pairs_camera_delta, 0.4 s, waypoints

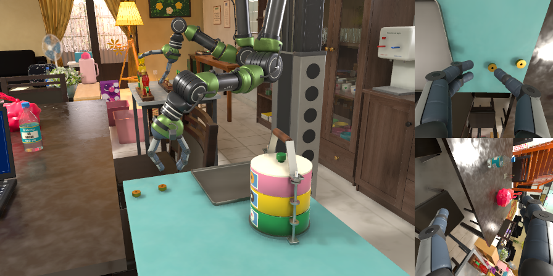R -262 -328 1666, -78 61 14, -62 -73 -29, 126, tips 0 -75 146, 12 74 147, -12 74 147. L -108 78 1035, 4 95 31, -98 10 -18, 36, tips 0 27 145, 12 -26 147, -12 -26 147. Base. Camera 1288, -3 -95 -31

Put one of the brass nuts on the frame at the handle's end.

R: position x=+0 y=+0 z=+0 rotation rx=+0.0 ry=+0.0 rz=+0.1 index index_x=+0 index_y=+0 index_z=+0 middle middle_x=+0 middle_y=+0 middle_z=+0 | L: position x=-31 y=+45 z=+37 rotation rx=-0.1 ry=-0.1 rz=+0.4 thumb thumb_x=+0 thumb_y=+0 thumb_z=+0 index index_x=+0 index_y=+0 index_z=+0 middle middle_x=+0 middle_y=+0 middle_z=+0 | base forward=+0 left=+0 turn_left=+0.0
